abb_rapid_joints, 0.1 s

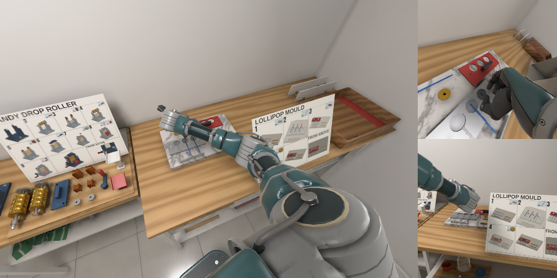R joints 43 30 -49 76 12 -99 112, 613 -273 71, 12 1 -99, 14 -99 1, 6, tips 18 32 106, 18 62 108, 6 43 74, -10 40 66, -21 39 59. Torso joints 834. Base. Head -34 51. Camera 117 -47 699, 52 -35 -78, -56 -83 0
MoveAbsJ [42.9,30.2,-48.9,76.4,11.7,-99.1,111.8], vmax, fine, tool0;
g_MoveTo 5.7;
Set_thumb [17.8,32.0,106.3];
Set_index [18.4,62.0,108.3];
Set_middle [6.0,43.2,73.8];
Set_ring [-9.6,39.9,66.0];
Set_little [-21.1,39.3,59.3];
Set_torso [833.5];
Set_base [0.0,0.0,0.0];
Set_head [-34.1,50.9];

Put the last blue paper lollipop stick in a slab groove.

MoveAbsJ [45.8,32.1,-51.2,74.3,14.8,-87.6,95.4], vmax, fine, tool0;
g_MoveTo 5.9;
Set_index [18.3,61.9,108.2];
Set_middle [5.9,43.5,73.6];
Set_little [-20.9,39.2,59.3];
